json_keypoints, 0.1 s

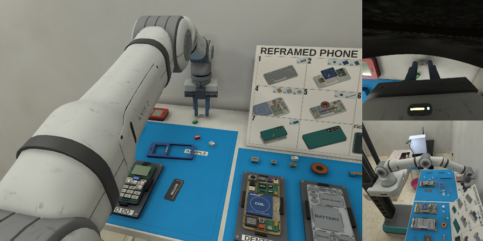R 805 29 17, 0 0 -100, 17 -99 0, 28. Camera 0 -168 518, 80 27 -54, 29 -96 -6
{"arm": {"points": [804.7, 28.4, 137.1, 800.9, 52.3, 17.2, 809.1, 5.4, 17.0]}}

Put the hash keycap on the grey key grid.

{"arm": {"points": [804.9, 28.7, 134.4, 801.2, 52.7, 14.5, 809.4, 5.7, 14.4]}}
